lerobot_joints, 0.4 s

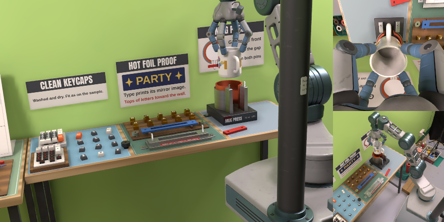R joints 31 -28 21 59 -1 100 -38, 603 -106 1102, -1 0 -100, 81 59 -1, 75, tips 0 -47 157, 47 0 157, 0 47 157, -47 0 157. Torso joints 536. Camera -628 640 1351, 88 -35 -31, -39 -92 -7
{"j1.pos": 31.0, "j2.pos": -28.0, "j3.pos": 20.8, "j4.pos": 59.5, "j5.pos": -0.9, "j6.pos": 100.1, "j7.pos": -38.4, "grip.pos": 46, "thumb_x.pos": 0.0, "thumb_y.pos": -46.9, "thumb_z.pos": 157.0, "index_x.pos": 47.0, "index_y.pos": 0.0, "index_z.pos": 157.4, "middle_x.pos": 0.0, "middle_y.pos": 46.7, "middle_z.pos": 157.0, "ring_x.pos": -46.6, "ring_y.pos": 0.0, "ring_z.pos": 157.1, "t1.pos": 536.1}

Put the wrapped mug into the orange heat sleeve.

{"j1.pos": 31.4, "j2.pos": -29.2, "j3.pos": 20.5, "j4.pos": 61.5, "j5.pos": 0.9, "j6.pos": 97.9, "j7.pos": -40.1, "grip.pos": 37, "thumb_x.pos": 0.0, "thumb_y.pos": -35.8, "thumb_z.pos": 154.9, "index_x.pos": 28.4, "index_y.pos": 0.0, "index_z.pos": 152.8, "middle_x.pos": 0.0, "middle_y.pos": 29.1, "middle_z.pos": 153.0, "ring_x.pos": -28.9, "ring_y.pos": 0.0, "ring_z.pos": 152.9, "t1.pos": 536.2}
